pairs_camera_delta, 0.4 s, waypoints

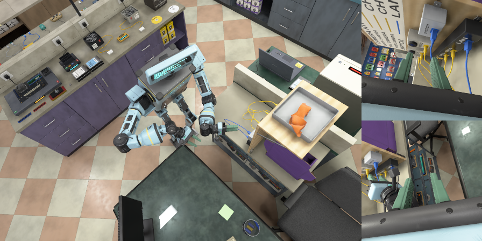R 105 143 1429, 79 48 38, -58 78 22, 34. L 372 50 1494, 99 -6 -13, 14 45 88, 34. Base. Camera 1677, -14 -45 -88

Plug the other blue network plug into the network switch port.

R: position x=+0 y=+0 z=-1 rotation rx=-0.1 ry=+0.1 rz=+0.0 | L: position x=-50 y=-64 z=-26 rotation rx=-0.2 ry=-0.4 rz=-0.8 | base forward=+0 left=+0 turn_left=+0.0
